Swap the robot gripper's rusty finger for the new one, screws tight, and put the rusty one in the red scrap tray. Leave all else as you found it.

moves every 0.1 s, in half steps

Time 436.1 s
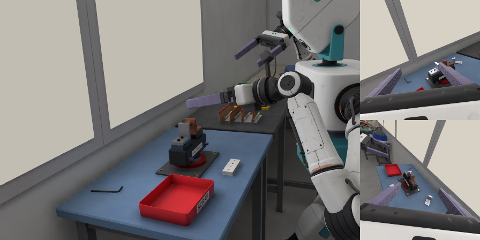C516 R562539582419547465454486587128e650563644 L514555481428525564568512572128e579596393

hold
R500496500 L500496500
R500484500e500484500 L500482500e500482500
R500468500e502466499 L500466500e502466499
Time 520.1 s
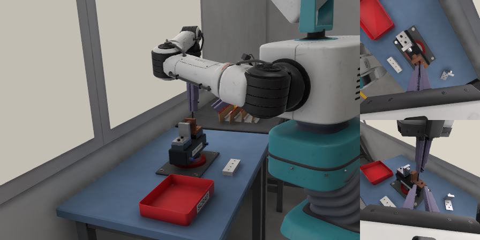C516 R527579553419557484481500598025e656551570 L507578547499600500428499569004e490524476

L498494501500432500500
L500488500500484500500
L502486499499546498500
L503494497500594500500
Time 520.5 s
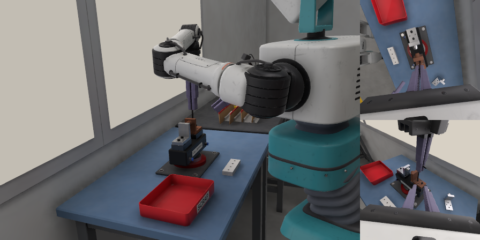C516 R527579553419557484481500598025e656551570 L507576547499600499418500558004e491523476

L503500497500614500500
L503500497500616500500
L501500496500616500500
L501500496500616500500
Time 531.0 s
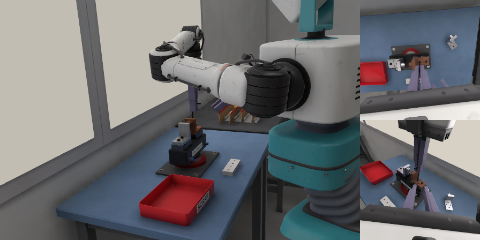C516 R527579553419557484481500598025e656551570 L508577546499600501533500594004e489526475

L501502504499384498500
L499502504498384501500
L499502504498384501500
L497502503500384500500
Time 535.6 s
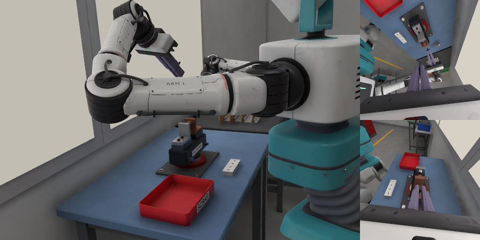C516 R508584552465562430410500544008e599550567 L497539511545567559425492566004e464532407

R511464509529534493500
R520480498528538495500
R534508474519534500500
R543532450510528505500
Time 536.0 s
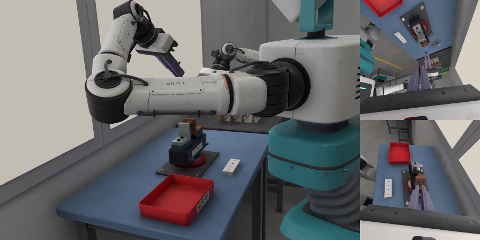C516 R514581550450575457427491568008e617547573 L497538511545567559425492566004e464532407

R549552430501522508500
R553564416490516509500
R553570409484512509500
R552570408480508511500
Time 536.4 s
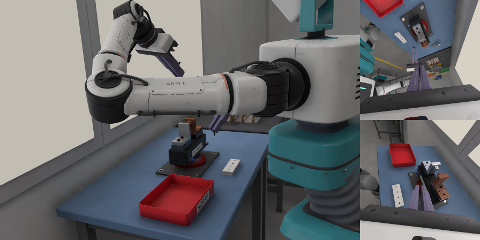C516 R523593535441570460436490576008e637556573 L497538511545567559425492566004e464532407

R550566408478506509500
R548564415475506508500
R538558435481504506500
R524550459489502504500
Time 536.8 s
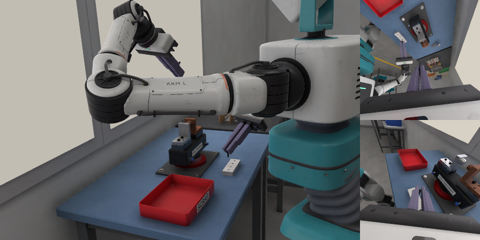C516 R534608516434558452441499580008e650565567 L498538511545567559425492566004e464532407

R512538479494500502500
R504526494498500501500
R500512500
hold
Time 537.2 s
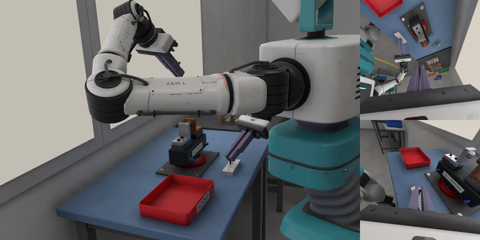C516 R535613514434557451441500581008e652567565 L497538511545567559425492566004e464532407

hold
hold
R500504500501500497500
R500506500
R500508500502500499500
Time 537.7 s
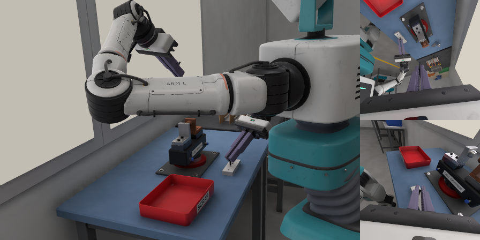C516 R535614514434558452441500580008e652568566 L497538511545567559425492566004e464532407

R500508500
R500508500
R500508500e499496503
hold
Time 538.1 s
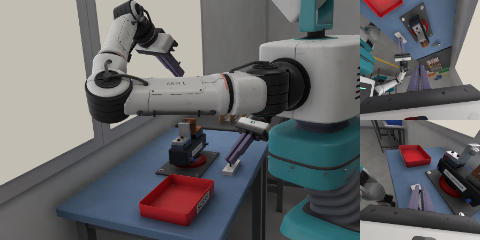C516 R535615514434558452441500580008e651568566 L497538511545567559425492566004e464532407

hold
hold
R500504500
R500508500
R500510500
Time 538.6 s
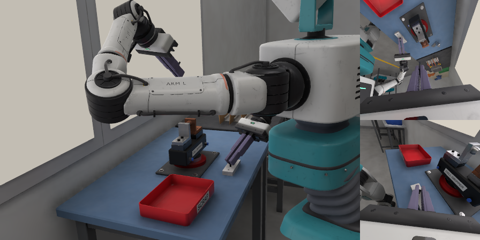C516 R535616514434558452441499580008e651568566 L497538511545567559425492566004e464532407

R500508500
hold
R500502500
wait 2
R500500500500500500516
hold
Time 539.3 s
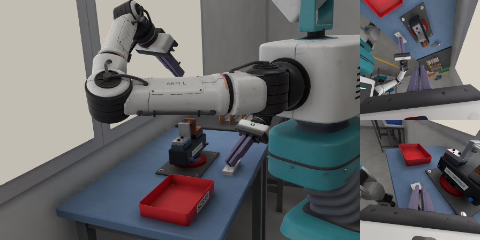C516 R535617514434558452441499580008e651568565 L497538511545567559425492566004e464532407

hold
hold
hold
hold
R500498500
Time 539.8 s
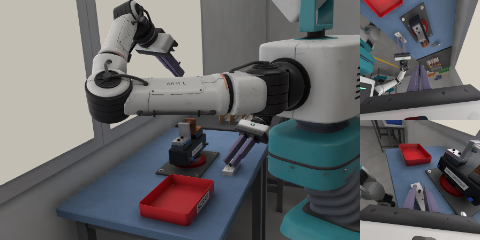C516 R535617514434558452441499580024e651568565 L497538511545567559425492566004e464532407

R503492501
R504482505
R505466515499496498500
R510450530497492497500
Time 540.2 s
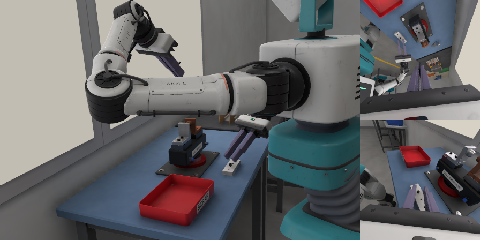C516 R536612517436558450439500579024e652566566 L497538511545567559425492566004e464532407

R511440553496486495500
R509436568496480493500
R502432577493476492500
R492430580494474494500
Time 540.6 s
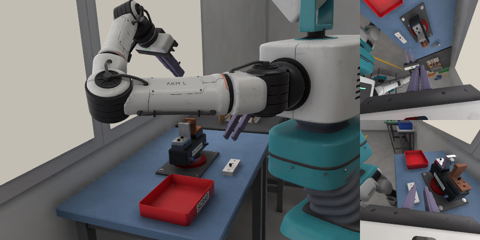C516 R537598532447559439428507569024e650560569 L497538511545567559425492566004e464532407

R473432578495472497500
R454440572497470499500
R432454556498470501500
R414466538501472504500
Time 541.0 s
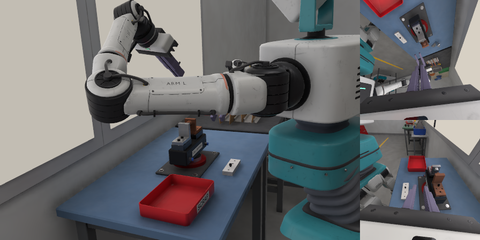C516 R526585546462557427415508551024e627557572 L497538511545567559425492566004e464532407

R403484519504478507500
R404498503505482509500
R424518493504488507500
R448530487504494505500
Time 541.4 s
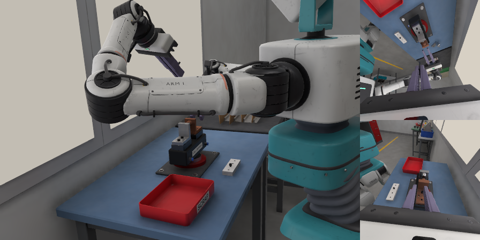C516 R508586547468556424408502540024e600553567 L497539511545567559425492566004e464532407

R471536488
R489534491
R496526495
R497514497
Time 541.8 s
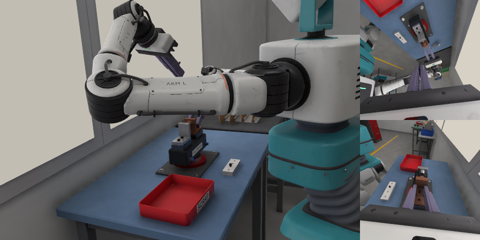C516 R506591545468557424408501540024e596555564 L497538511545567559425492566004e464532407

R497506499
hold
hold
hold
R500500500501500502476
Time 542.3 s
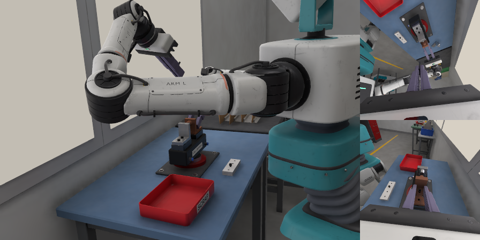C516 R506592545467557425408501540024e596555564 L497538511545567559425492566004e464532407

hold
hold
hold
hold
